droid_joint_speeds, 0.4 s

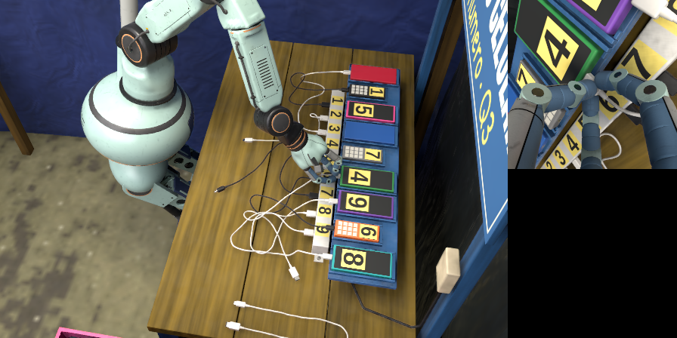R joints 50 30 118 109 29 50, 408 -374 84, 63 -16 -76, -72 27 -65, 4, tips 0 -4 142, 12 4 146, -12 5 145. Torso joints 243. Base. Camera 80 -1226 1232, 8 61 -78, 99 -15 -1

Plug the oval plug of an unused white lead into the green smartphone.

[0.01, -0.02, 0.01, -0.02, 0.00, 0.01, 0.95, 0.000, -0.006, 0.002, 0.006, 0.002, 0.002, -0.006, 0.006, 0.001, 0.000, 0.000, 0.000, 0.000]
